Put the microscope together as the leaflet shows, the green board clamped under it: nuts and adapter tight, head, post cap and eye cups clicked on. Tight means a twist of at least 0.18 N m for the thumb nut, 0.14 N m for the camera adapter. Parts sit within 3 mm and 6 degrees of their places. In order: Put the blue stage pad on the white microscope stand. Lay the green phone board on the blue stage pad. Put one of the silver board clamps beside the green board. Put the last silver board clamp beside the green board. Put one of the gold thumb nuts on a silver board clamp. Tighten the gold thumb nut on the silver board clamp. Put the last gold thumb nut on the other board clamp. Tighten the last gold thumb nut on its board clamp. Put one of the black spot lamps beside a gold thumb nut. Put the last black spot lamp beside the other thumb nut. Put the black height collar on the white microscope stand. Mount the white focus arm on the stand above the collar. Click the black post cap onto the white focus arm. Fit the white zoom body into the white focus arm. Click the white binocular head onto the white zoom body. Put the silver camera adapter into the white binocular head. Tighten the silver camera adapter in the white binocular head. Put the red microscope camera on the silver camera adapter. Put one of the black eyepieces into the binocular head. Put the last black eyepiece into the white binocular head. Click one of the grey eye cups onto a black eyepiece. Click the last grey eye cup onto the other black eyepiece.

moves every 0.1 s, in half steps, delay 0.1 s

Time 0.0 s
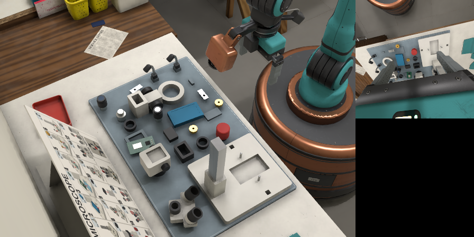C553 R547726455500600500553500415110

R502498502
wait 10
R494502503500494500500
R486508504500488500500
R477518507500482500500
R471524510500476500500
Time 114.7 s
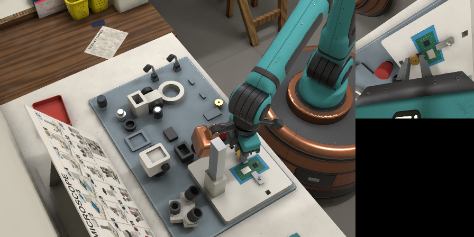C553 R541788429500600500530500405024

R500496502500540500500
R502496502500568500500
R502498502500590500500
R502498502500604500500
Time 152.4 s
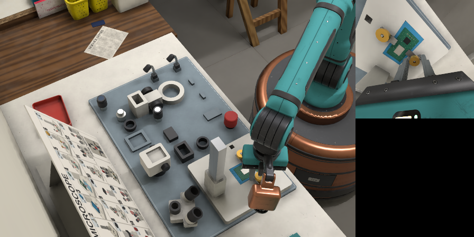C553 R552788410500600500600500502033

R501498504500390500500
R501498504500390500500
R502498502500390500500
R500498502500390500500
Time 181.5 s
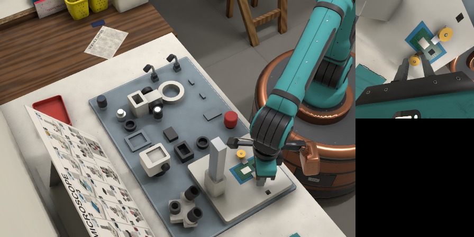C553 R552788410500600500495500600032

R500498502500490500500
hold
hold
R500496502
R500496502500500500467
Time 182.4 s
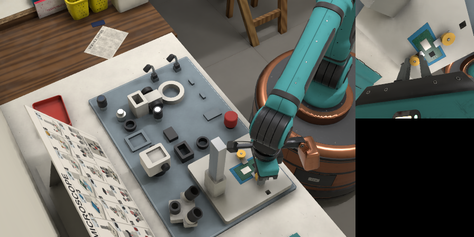C553 R552788410500600500487500599023

R501498504500540500500
R501498504500568500500
R500498502500590500500
R500498502500604500500
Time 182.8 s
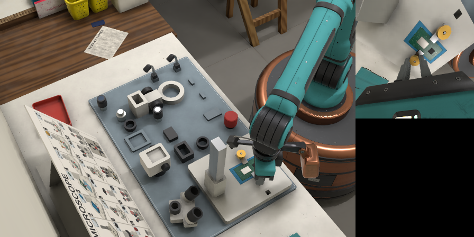C553 R552788410500600500513500599023

R502498500500610500500
R502496500500612500500
R502496502500610500500
R502496502500610500500
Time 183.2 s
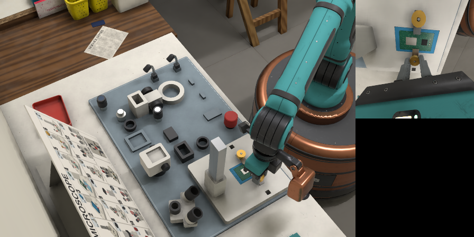C553 R552788410500600500572500569023

R502496502500610500500
R502496502500610500500
R502496502500610500500
R500496502500600500500
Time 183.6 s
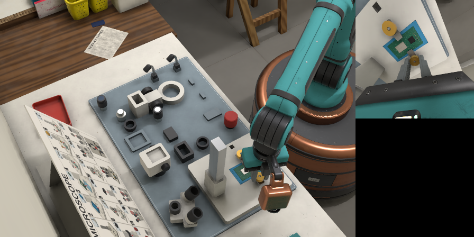C553 R552788410500600500600500509023

R500496502500582500500
R500496502500556500500
hold
R500496502500510500500
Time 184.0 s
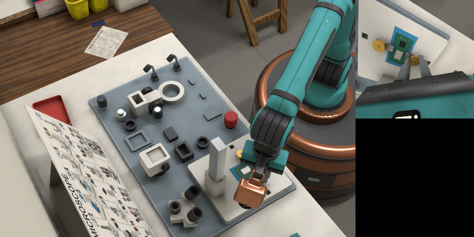C553 R552788410500600500593500463023

hold
hold
R500496502500500500515
R500496502500500500510
hold
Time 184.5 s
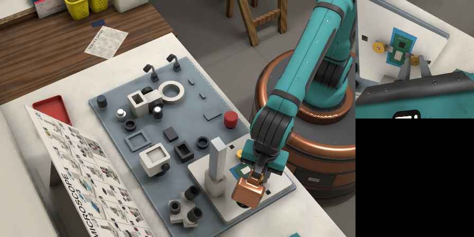C553 R552788410500600500592500461026

hold
R500498502500496500500
R500498502500474500500
R501498504500446500500
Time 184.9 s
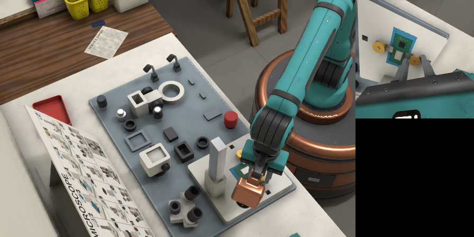C553 R552788410500600501592500462033

R501498504500418500500
R500498502500402500500
R500498502500394500500
R502498502500390500500
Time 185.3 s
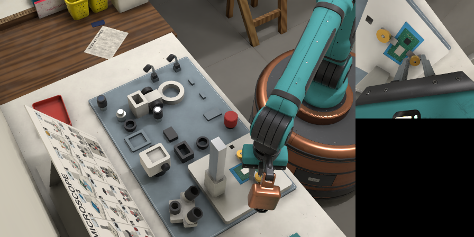C553 R552788410500600501600500502033

R502498504500390498500
R502496502500390498500
R500498502500390498500
R500498502500390500500
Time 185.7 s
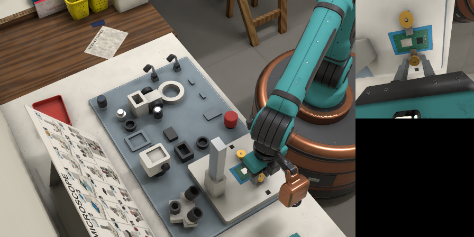C553 R552788410500600500577500564033

R500498502500390500500
R502496502500392500500
R502496500500408500500
R500498502500430500500
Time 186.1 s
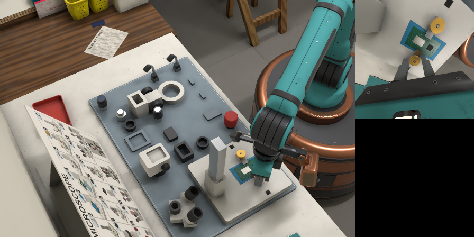C553 R552788410499600500520500598033

R500498502500460500500
hold
R500496502500496500500
hold
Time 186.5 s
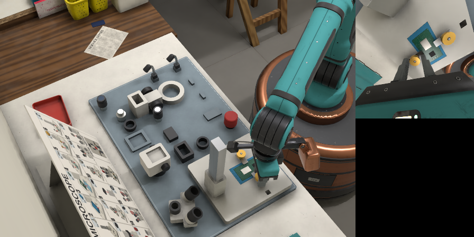C553 R552788410500600500488500599033

hold
R500498502500500500467
hold
hold
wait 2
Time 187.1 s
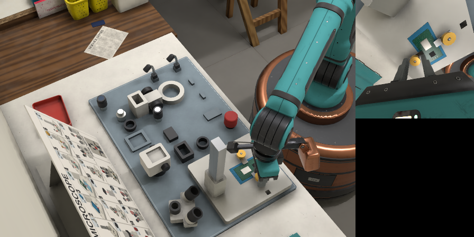C553 R552788410500600500487500599026

hold
R500496502500506500500
R500496502500526500500
R500496502500554500500
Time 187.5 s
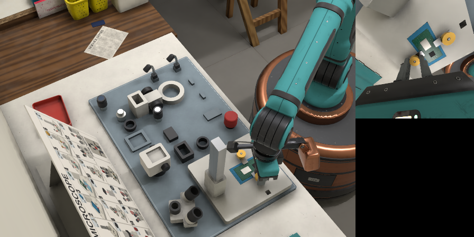C553 R552788410500600500489500599024

R500496502500582500500
R500496502500598500500
R500496502500606500500
R500496502500610500500
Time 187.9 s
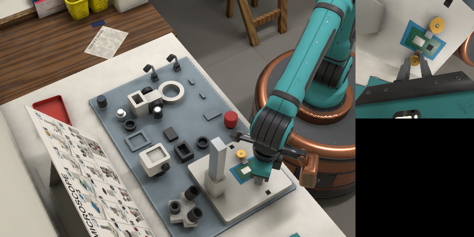C553 R552788410500600500537500593024

R500496502500610500500
R500496502500610500500
R500496502500610500500
R502496502500610500500
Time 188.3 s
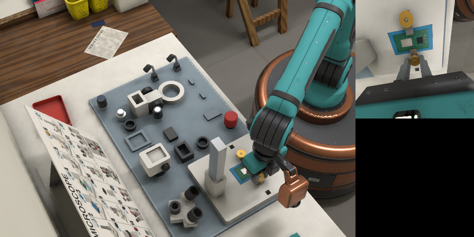C553 R552788410500600501587500549024

R501496504500610500500
R501496504500606500500
R501496504500592502500
R502496504500570502500
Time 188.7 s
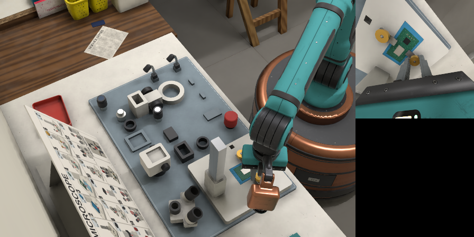C553 R552788410500600501599500485024

R502496504500542500500
hold
hold
R502496504500500500500
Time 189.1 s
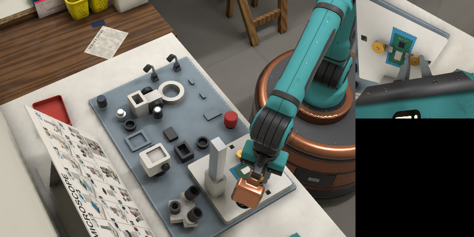C553 R552788410500600500592500461024

hold
hold
R502496504500498500514
R502496504500498500508
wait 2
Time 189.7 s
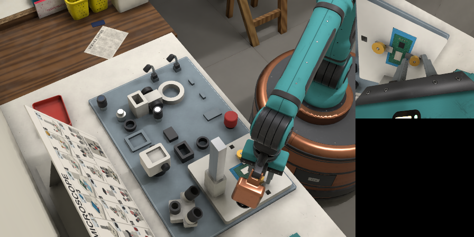C553 R552788410500600500592500461032

R500498502500496500500
R498498502500474500500
R498498502500446500500
R498498502500418500500
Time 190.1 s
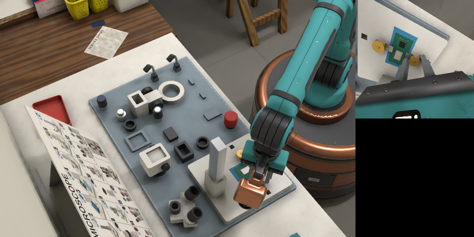C553 R552788410500600501595500469032

R500496502500402500500
R502496502500394500500
R502496502500390500500
R502496502500390500500
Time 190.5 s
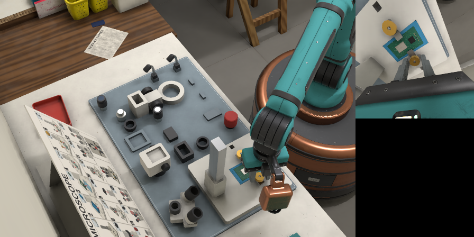C553 R552788410500600501596500527032

R500496502500390500500
R500496502500390498500
R500498502500390498500
R500498502500390498500
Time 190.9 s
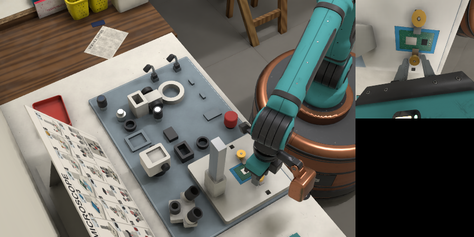C553 R552788410499600500558500581032

R500498502500392500500
R500496502500408500500
R500496502500430500500
R500496502500460500500
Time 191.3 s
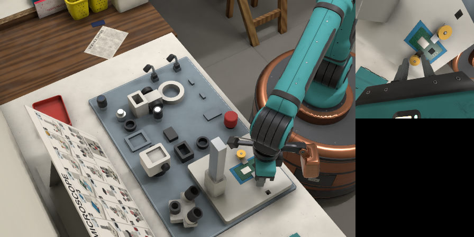C553 R552788410500600500500500600032

R500498502500482500500
hold
hold
hold
R500496502500500500467
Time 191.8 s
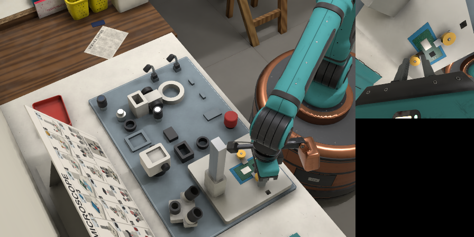C553 R552788410500600500487500599032

hold
hold
hold
R500496502500506500500
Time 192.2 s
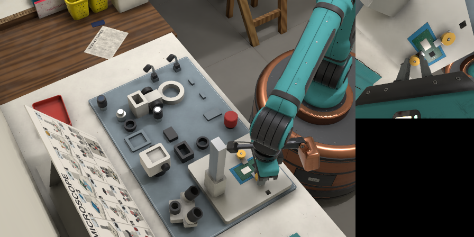C553 R552788410500600500487500599024

R500496502500526500500
R500496502500554500500
R500496502500582500500
R500496502500598500500
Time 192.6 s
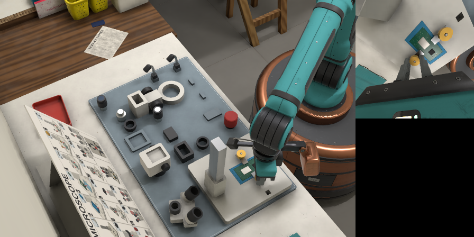C553 R552788410500600500507500600024

R500496502500606500500
R500496502500610500500
R500496502500610500500
R500496502500610502500
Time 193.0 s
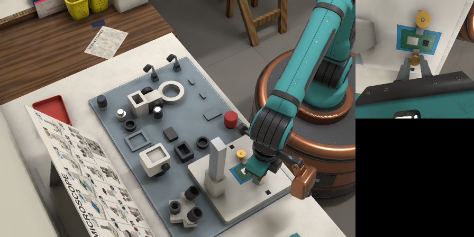C553 R552788410500600500566500575024

R500496502500610502500
R502496502500610500500
R502496502498610500500
R500496502498606500500
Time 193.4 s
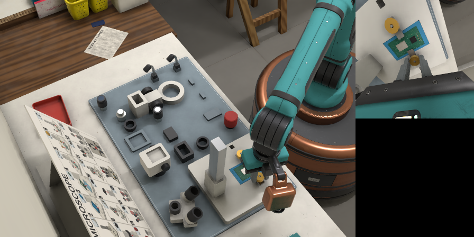C553 R552788410500600501598500518024

R500496502500592500500
R501496504500570500500
R501496504500542500500
hold
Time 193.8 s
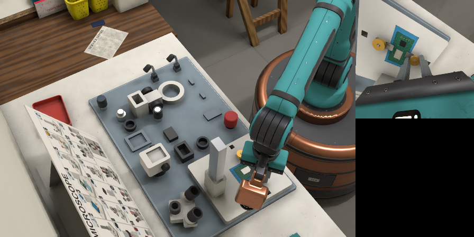C553 R552788410500600500594500465024

hold
hold
R501496504500500500515
R501496504500500502508
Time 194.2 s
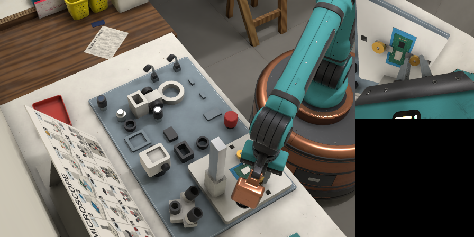C553 R552788410501600500592500461024

hold
hold
R500498502500494500500
R500498502500472500500
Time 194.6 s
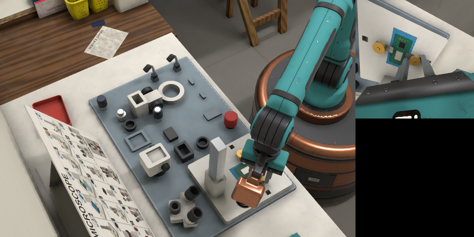C553 R552788410500600500592500461032

R500498502500446500500
R502498502500418500500
R502496502500402500500
R502496502500392498500
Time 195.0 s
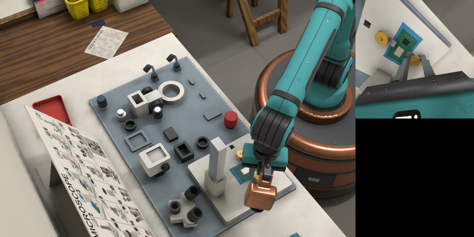C553 R552788410499600501600501494032

R500496502500390498500
R498498502500390498500
R498498502500390500500
R498496502500390500500
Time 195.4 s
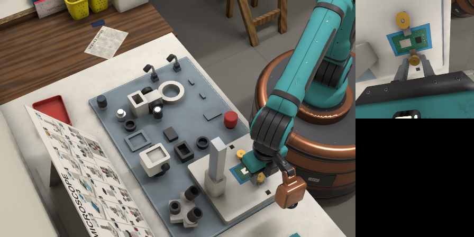C553 R552788410500600500582500558032

R500496502500390500500
R500496502500390500500
R500498502500394500500
R500498502500410500500
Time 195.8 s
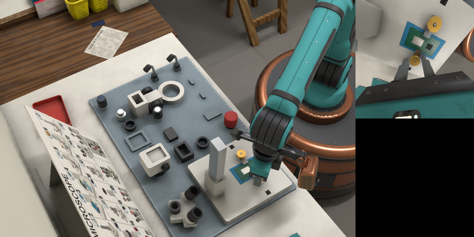C553 R552788410499600500528500596032

R500498502500430500500
R502496502500458500500
hold
hold
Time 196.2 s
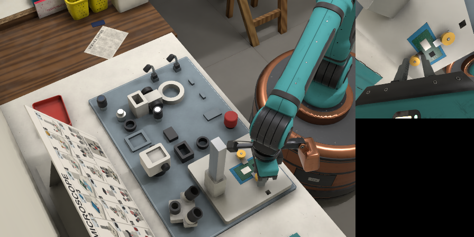C553 R552788410500600500488500599032

hold
R500498502500502500467
hold
hold
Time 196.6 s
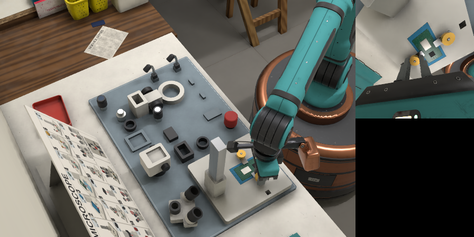C553 R552788410500600500488500599023

hold
R500498502500504500500
R500498502500526500500
R500498502500552500500
R500498502500582500500
R502498502500598500500
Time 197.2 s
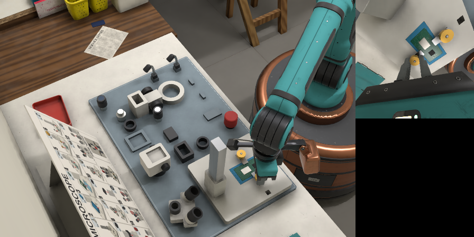C553 R552788410500600500501500600023

R502498502500608500500
R502498502500610500500
R501498504500610500500
R501496504500610500500
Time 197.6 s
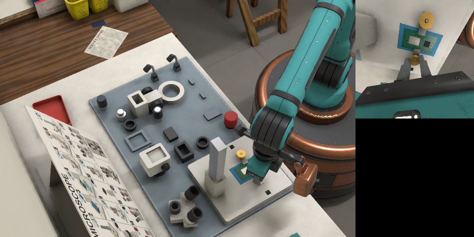C553 R552788410500600500559500580023

R501496504500610500500
R500496502500610500500
R500496502500610500500
R500496502500606500500
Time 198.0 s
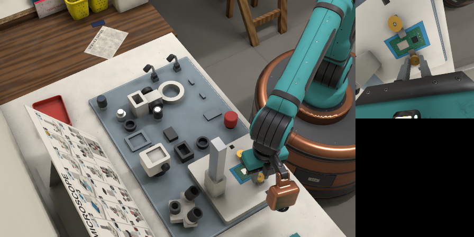C553 R552788410500600501597500526023

R500496502500592500500
R500496502500570500500
R500496502500542500500
hold
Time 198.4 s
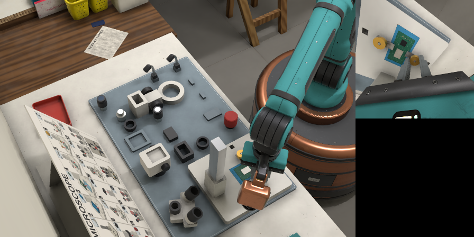C553 R552788410500600500595500469023

hold
hold
R500496502500500500514
R500496502500500500510
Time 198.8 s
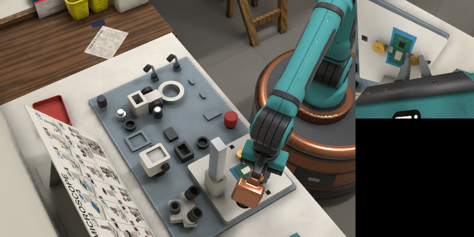C553 R552788410500600501592500461023

hold
hold
R500498502500494500500
R500498502500474500500
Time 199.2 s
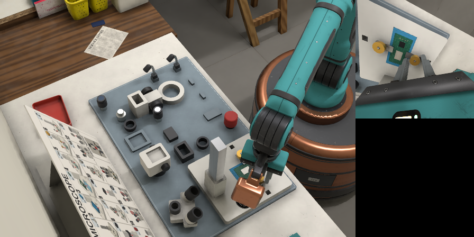C553 R552788410500600501592500461033

R500498502500446500500
R500498502498418500500
R500498502498402500500
R500498502500394500500
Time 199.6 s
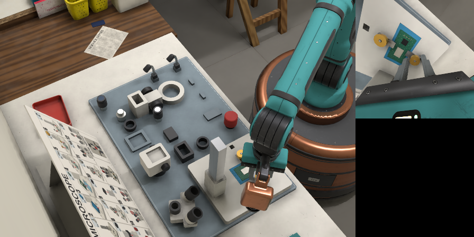C553 R552788410500600501599500487033

R500498502500390500500
R500498502500390500500
R501498504500390500500
R502496504500390500500
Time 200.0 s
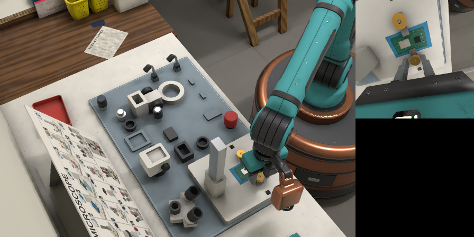C553 R552788410499600500586500550033

R502496504500390500500
R502496502500390498500
R500496502500394500500
R500496502502408500500
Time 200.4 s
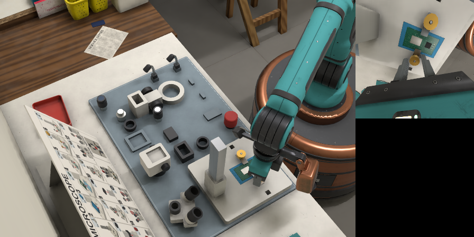C553 R552788410499600500536501593033

R500496502500430500500
R500498502500458500500
hold
hold
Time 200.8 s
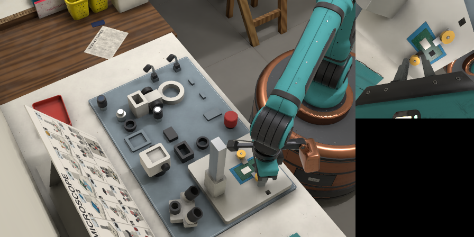C553 R552788410500600500489500599033

hold
R500496502500500500467
hold
hold
